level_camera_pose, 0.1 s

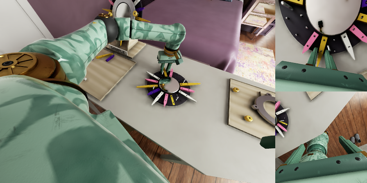R 281 199 -25, 0 100 0, 67 0 -74, 110. L 164 432 435, 0 100 0, -100 0 -7, 24. Base. Head 48 57. Camera 455, 0 84 54, 100 0 0
R570550244500600500567500426110 L541608359500600500400500493024 B500500500 E500500

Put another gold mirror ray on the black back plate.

L540603359500600500400499493024
